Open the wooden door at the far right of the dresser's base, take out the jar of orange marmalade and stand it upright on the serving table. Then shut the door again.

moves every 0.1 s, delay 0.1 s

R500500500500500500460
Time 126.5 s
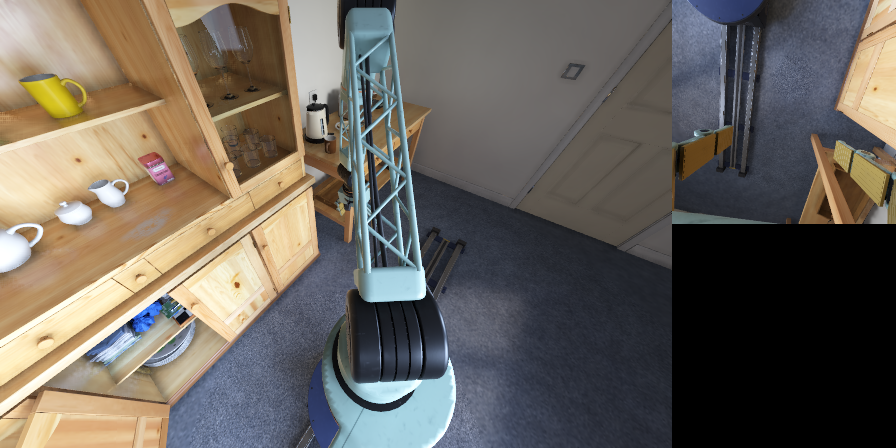C548 R527712451516598515418505557176e514513420

R494500498500502501460
R484500495499505503460
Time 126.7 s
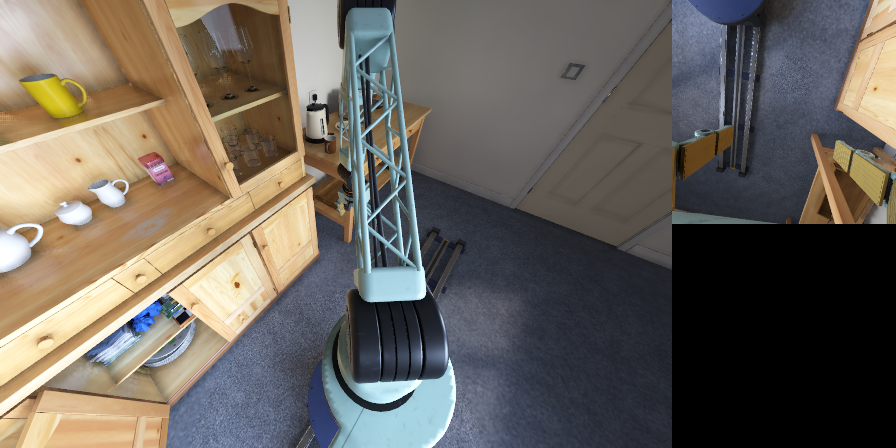C548 R527712451516598515418505557170e514513420

R470501491498509505460
R459501488498513507460
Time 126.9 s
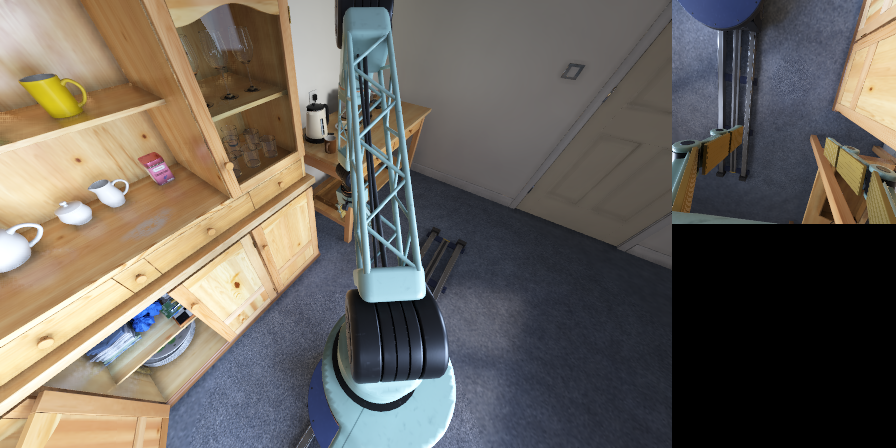C548 R523712449515598513421503561142e512513420

R453502486498516508460
R452501485497517509460
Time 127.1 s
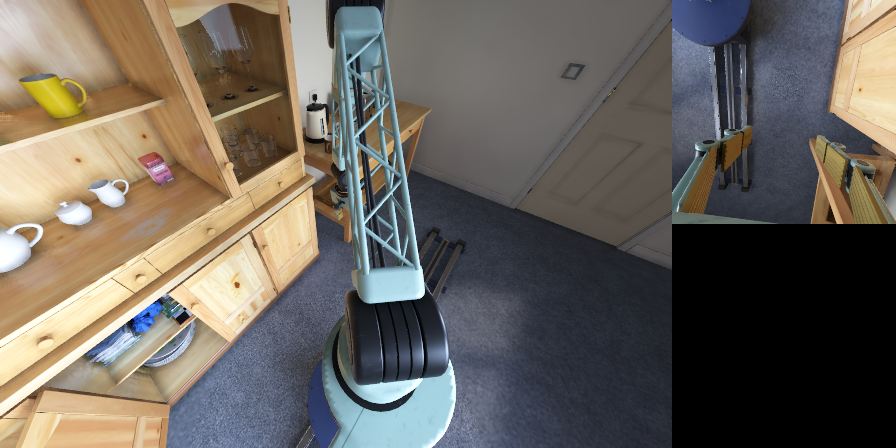C548 R514713447511599511427501569113e508513419

R452502486497517510464
R453502486497517511500
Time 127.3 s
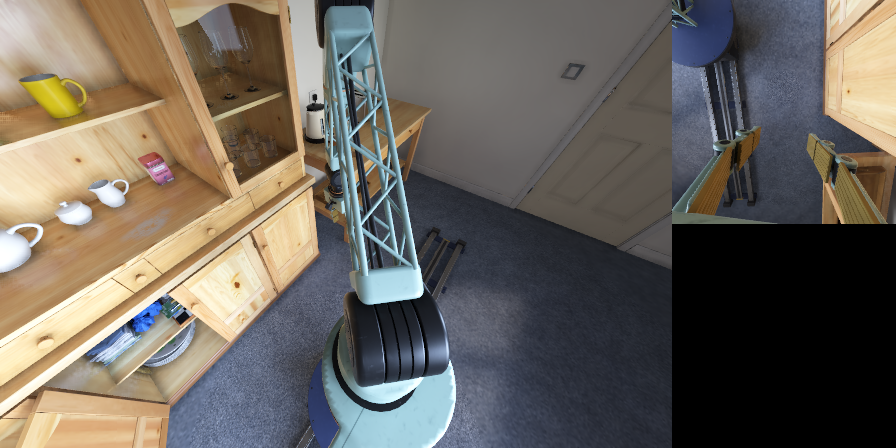C548 R504713444507599508437498577084e502512418

R454503486497517511500
R455503486497517511500
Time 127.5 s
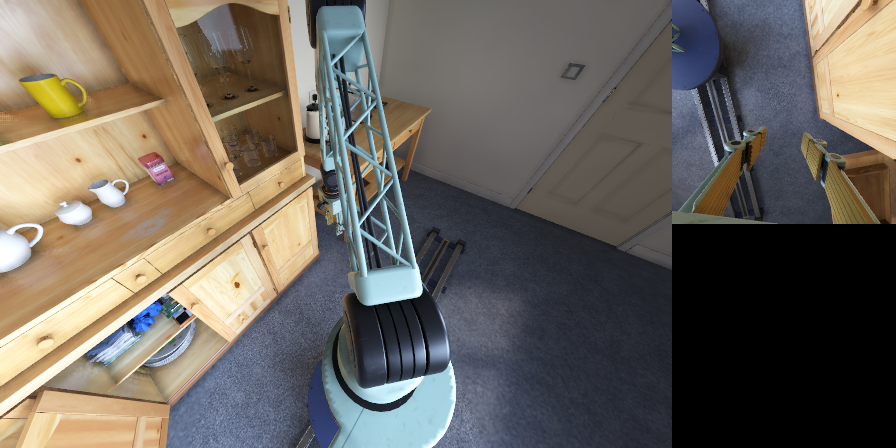C548 R494713441502600507447495585070e497512418

R455503485497517512500
R457503486498517512500
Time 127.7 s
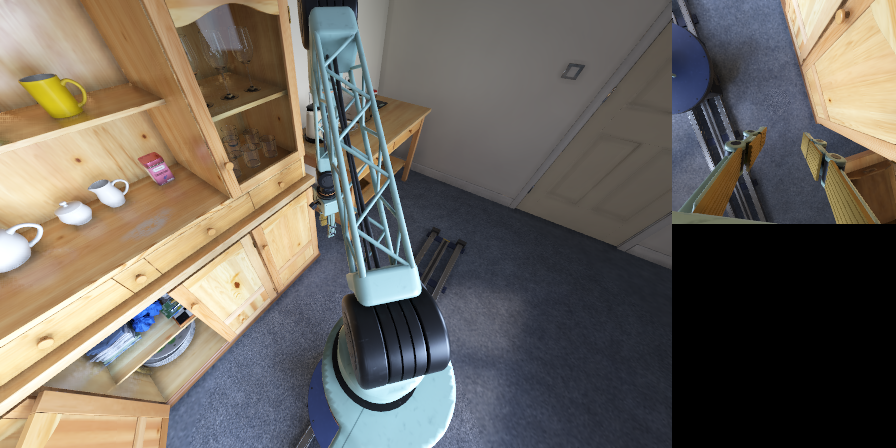C548 R485714439496600505458494591070e493513417

R458503486498517511500
R458504486498517511500
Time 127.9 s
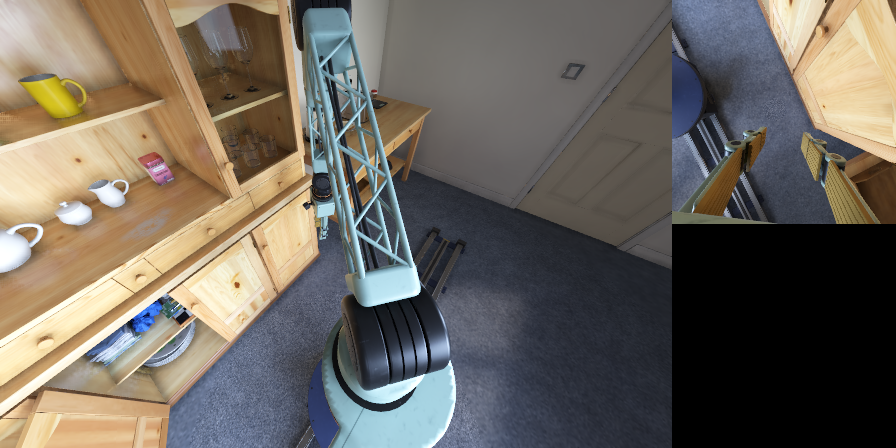C548 R476714436490599505470492595070e489513417

R458504486498518511500
R459504486498518511500
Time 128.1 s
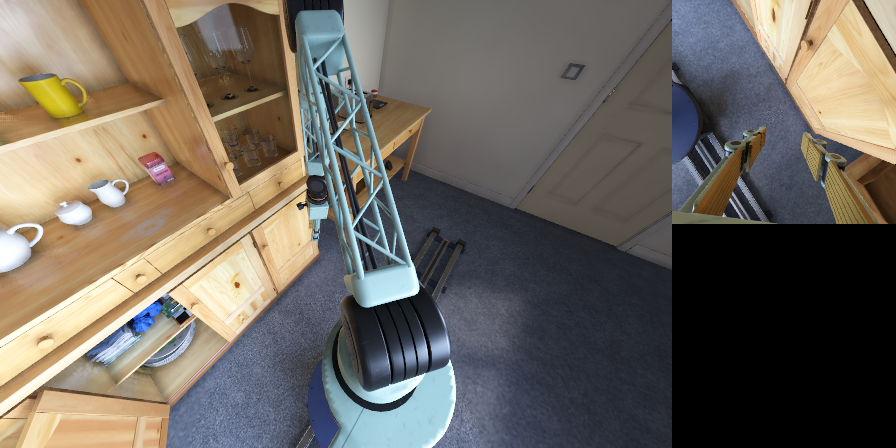C548 R468715433484599505482492598070e485514416

R459505486498517510500
R460505486498517510500
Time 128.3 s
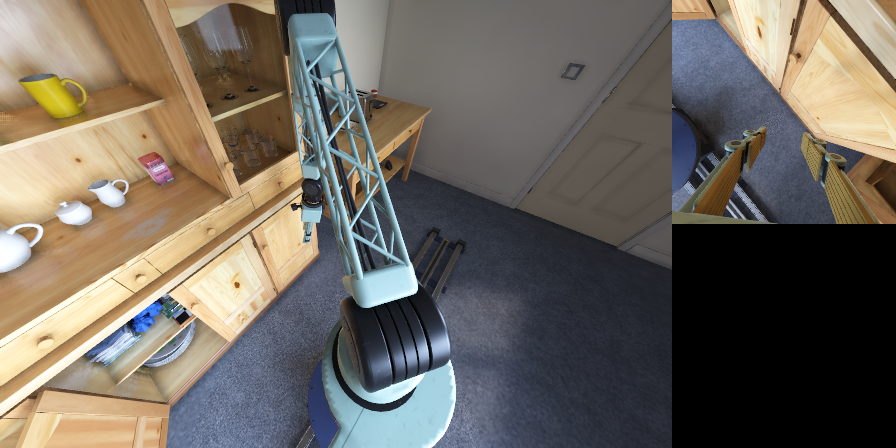C548 R459716430479597507496492600070e481515416

R460505487499518510500
R461505487499518510500
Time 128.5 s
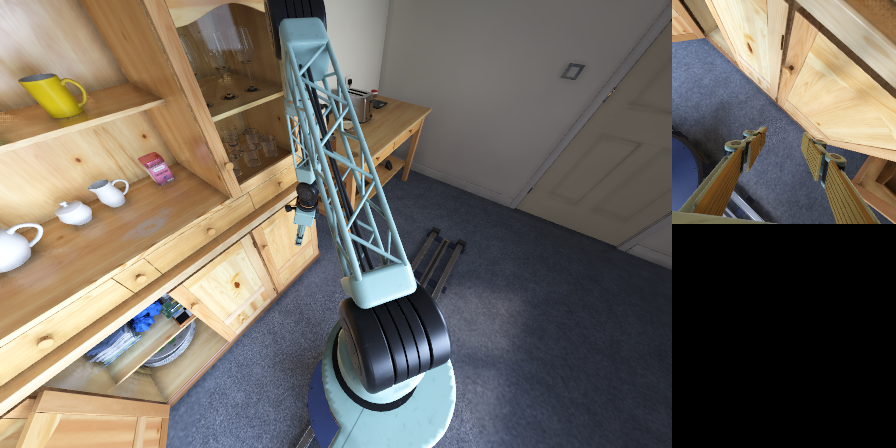C548 R451717428474596509509493599070e476517415

R461507487499518509500
R462508487500518509500
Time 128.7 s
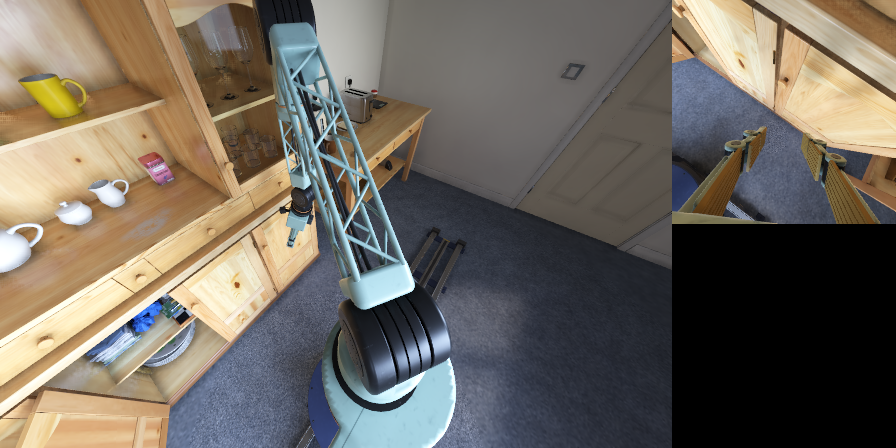C548 R443718425470595512522495597070e470519415

R463508487501518509500
R465508487501517509500
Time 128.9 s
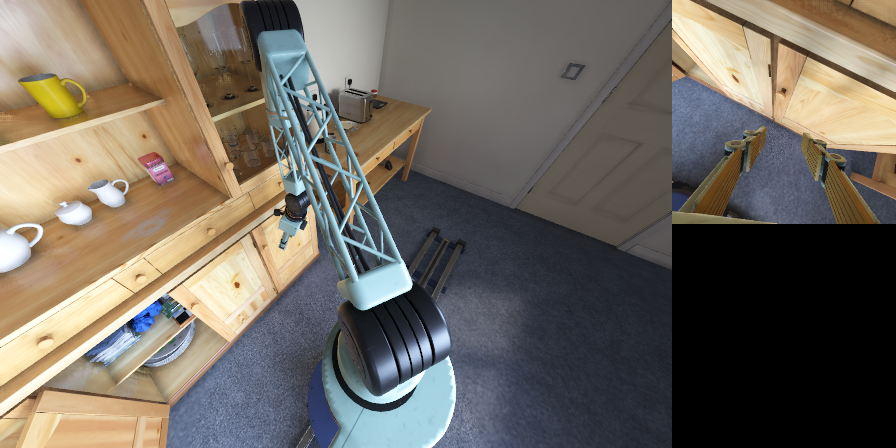C548 R435719423467593516535496594070e463522413

R467509488502517509500
R471510489502516508500
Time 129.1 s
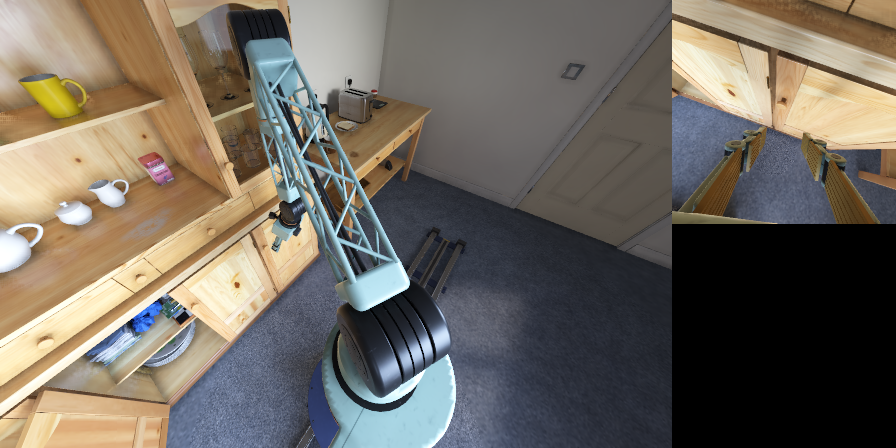C548 R428721420464591521546498589070e456526412

R478509491502513507500
R485506494502509505500
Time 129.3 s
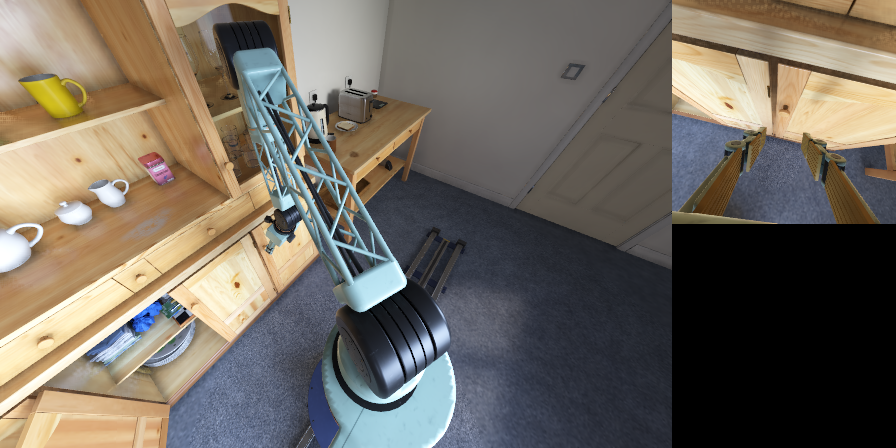C548 R422723418462589527556499583070e448530410

R492503496501505503500
R497502499501502502500
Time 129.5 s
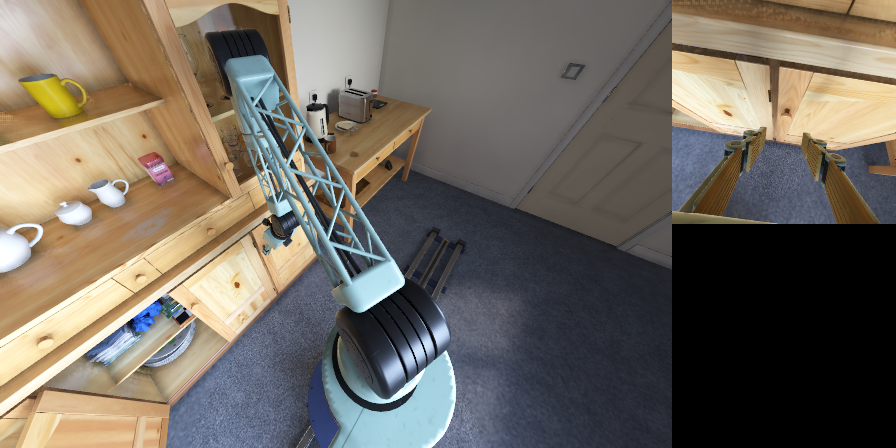C548 R420724417461587530561500579070e443533409

hold
hold
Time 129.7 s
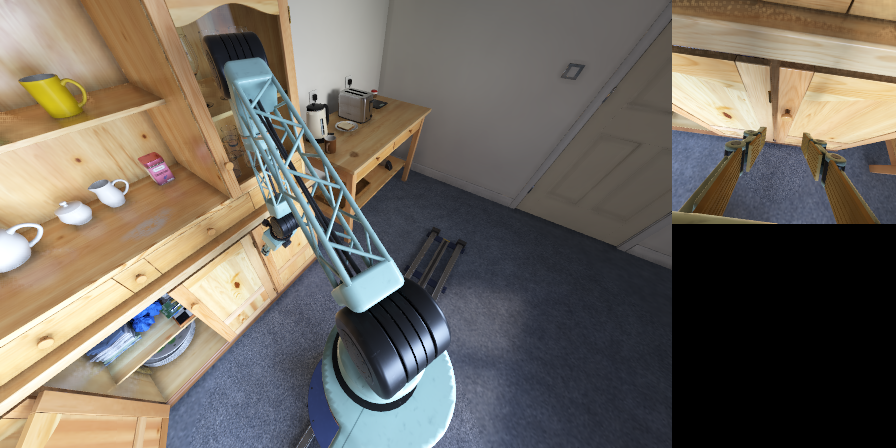C548 R419724417461587531562500579070e441534409

R499501501
R495507504
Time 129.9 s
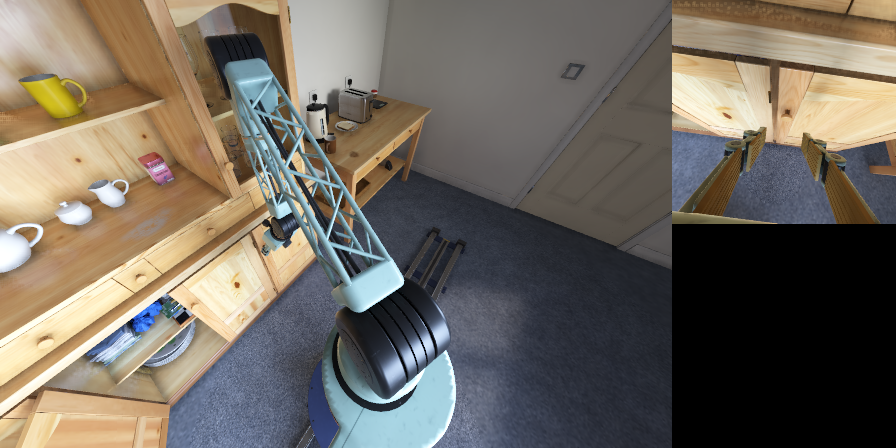C548 R419724417461587531561500579070e441535409

R490514509
R484523514
